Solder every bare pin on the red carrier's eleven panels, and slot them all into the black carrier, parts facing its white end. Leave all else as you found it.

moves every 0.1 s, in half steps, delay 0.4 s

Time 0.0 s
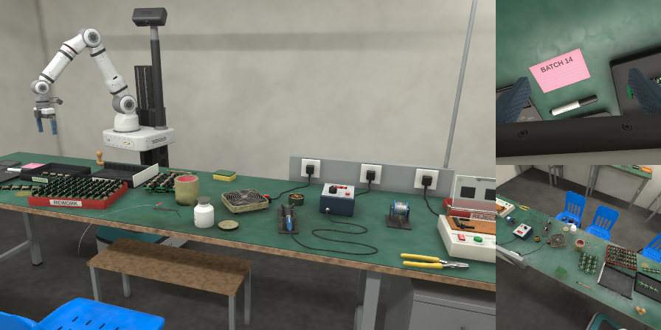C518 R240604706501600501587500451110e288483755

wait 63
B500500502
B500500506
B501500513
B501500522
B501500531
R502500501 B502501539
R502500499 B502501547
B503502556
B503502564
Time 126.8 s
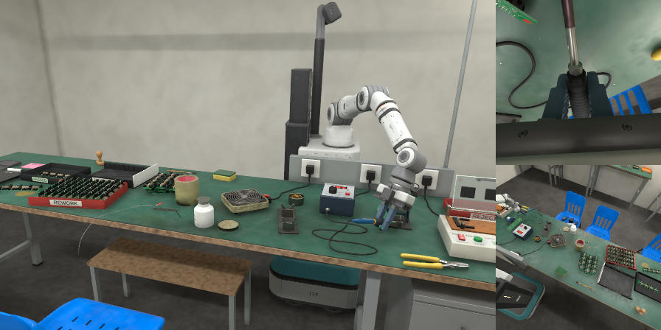C518 R607636505459589478548500413019e625545602

hold
hold
hold
hold
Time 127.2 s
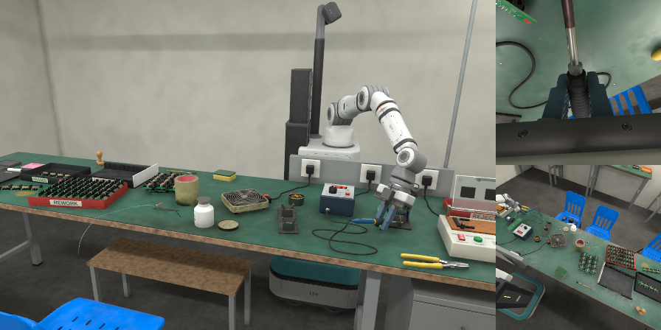C518 R607636505459589478548500413019e625545602

hold
hold
hold
R490484491499484502500
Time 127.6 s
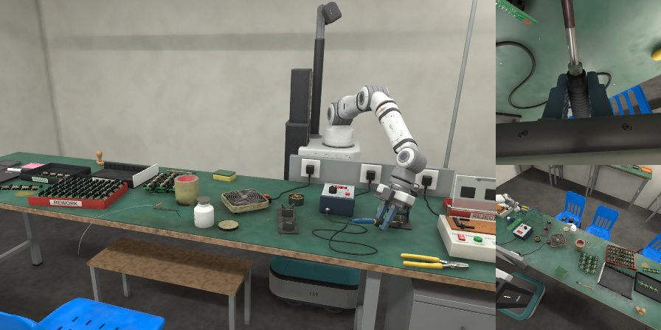C518 R607636505459589478548500413019e625545602

R480468488497468503500
R470472512498464501500
R470496541500464500500
R481524563500462500500
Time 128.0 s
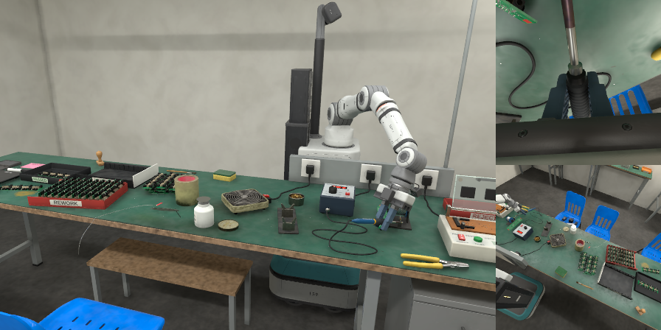C518 R607636505459589478548500413019e625545602

R495542569500464500500
R508540546500478500500
R513530514
R511520497
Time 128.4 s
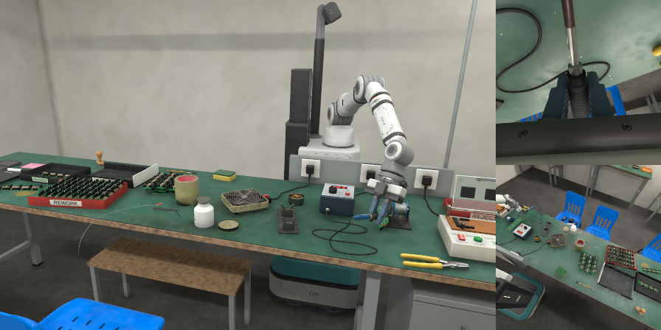C518 R602632507465588467569500427019e620533606

R507512496
R503506497
hold
hold
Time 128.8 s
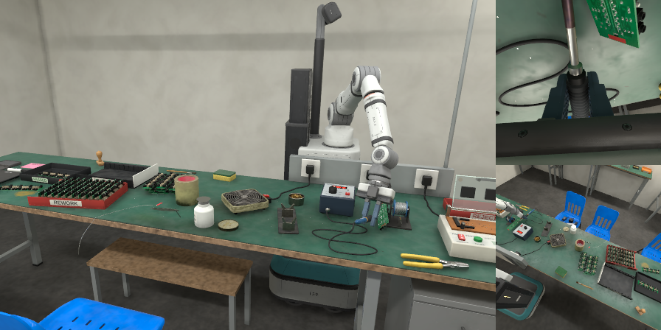C518 R602640517472588461580500440019e618527609

hold
hold
hold
hold
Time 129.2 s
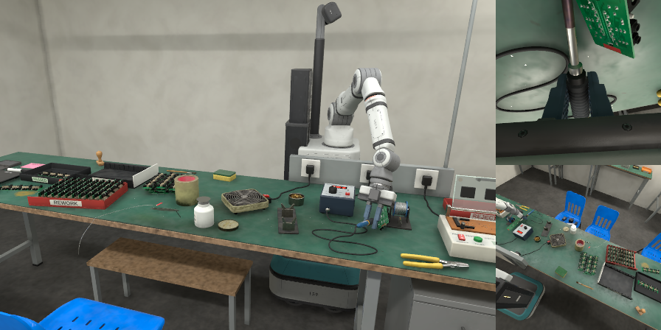C518 R603642516472588462580500440019e619529608

hold
hold
hold
hold
